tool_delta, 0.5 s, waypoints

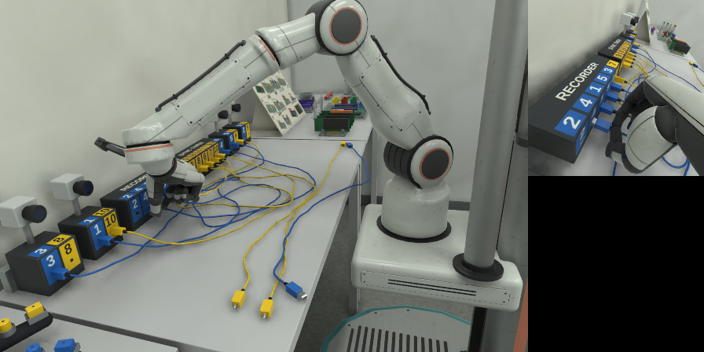R -283 399 853, -32 93 19, 35 -8 94, 0, tips 24 56 155, 27 76 158, 9 62 97, -14 57 87, -30 57 79. Base. Camera 429, -3 36 93, 100 8 0

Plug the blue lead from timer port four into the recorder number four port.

R510498501500500500501t503520488i504477485m500500494r500502494l500502495 B500500500
